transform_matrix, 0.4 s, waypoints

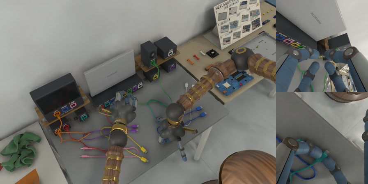R 495 102 0, 2 -1 -100, 9 100 0, 8, tips 0 -13 162, 127 0 172, 1 14 161, -139 0 163. L 747 214 199, 78 -58 -25, 38 11 92, 24, tips 0 22 179, 22 0 179, 0 -22 179, -22 0 179. Base. Camera 87 520 1184, 52 -31 -80, -56 -83 -5
right matrix: -0.996 0.085 0.016 0.495 0.085 0.996 -0.006 0.102 -0.017 -0.005 -1.000 0.000; gripper: 0.008; thumb: 0.000 -0.013 0.162; index: 0.127 0.000 0.172; middle: 0.001 0.014 0.161; ring: -0.139 0.000 0.163
left matrix: 0.502 0.383 0.776 0.747 0.808 0.114 -0.579 0.214 -0.310 0.917 -0.252 0.199; gripper: 0.024; thumb: 0.000 0.022 0.179; index: 0.022 0.000 0.179; middle: 0.000 -0.022 0.179; ring: -0.022 0.000 0.179
base: 0.000 0.000 0.000

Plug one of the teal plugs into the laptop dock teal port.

right matrix: -0.996 0.085 0.004 0.494 0.085 0.996 -0.006 0.102 -0.004 -0.005 -1.000 0.017; gripper: 0.000; thumb: 0.000 -0.009 0.158; index: 0.129 0.000 0.171; middle: 0.000 0.007 0.156; ring: -0.127 0.000 0.171
left matrix: 0.502 0.383 0.775 0.747 0.808 0.114 -0.579 0.214 -0.310 0.917 -0.252 0.199; gripper: 0.025; ring: -0.023 0.000 0.179
